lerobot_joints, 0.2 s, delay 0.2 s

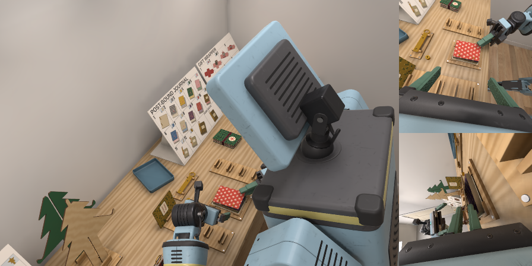R joints -19 33 -4 123 107 -24 -1, 320 -194 49, 69 69 -20, -10 -18 -98, 14. L joints 52 27 -51 120 -114 74 -23, 367 -14 130, 0 -70 -71, -100 0 1, 110. Torso joints 471. Base. Camera 21 598 1056, 40 -66 -64, -89 -46 -7
{"right_j1.pos": -19.5, "right_j2.pos": 33.3, "right_j3.pos": -4.0, "right_j4.pos": 123.1, "right_j5.pos": 107.3, "right_j6.pos": -24.0, "right_j7.pos": -1.5, "right_grip.pos": 13, "left_j1.pos": 52.4, "left_j2.pos": 27.2, "left_j3.pos": -51.0, "left_j4.pos": 119.8, "left_j5.pos": -114.1, "left_j6.pos": 73.9, "left_j7.pos": -22.7, "left_grip.pos": 100, "t1.pos": 470.8, "forward.pos": 0.0, "left.pos": 0.0, "turn_left.pos": 0.0}

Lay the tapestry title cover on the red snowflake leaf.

{"right_j1.pos": -20.1, "right_j2.pos": 36.1, "right_j3.pos": 4.0, "right_j4.pos": 122.0, "right_j5.pos": 112.7, "right_j6.pos": -32.7, "right_j7.pos": -6.4, "right_grip.pos": 24, "left_j1.pos": 52.5, "left_j2.pos": 27.2, "left_j3.pos": -51.0, "left_j4.pos": 119.7, "left_j5.pos": -114.0, "left_j6.pos": 73.9, "left_j7.pos": -22.7, "left_grip.pos": 100, "t1.pos": 470.8, "forward.pos": 0.1, "left.pos": -0.1, "turn_left.pos": 0.0}
